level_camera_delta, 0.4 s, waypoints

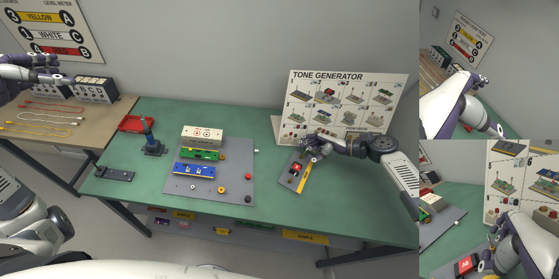R 360 550 399, -75 65 -15, -20 0 98, 21, tips 16 21 106, 17 72 108, 7 44 74, -10 41 66, -21 39 62. L -335 199 372, 67 33 67, 69 6 -72, 96, tips 15 12 123, 21 -106 124, 4 -106 125, -13 -107 122, -28 -104 102. Base. Camera 1446, 0 76 65, 100 0 0

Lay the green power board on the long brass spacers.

R458445500505488493501t500500500i500501500m500500500r500500500l500500498 L500500500 B500500500
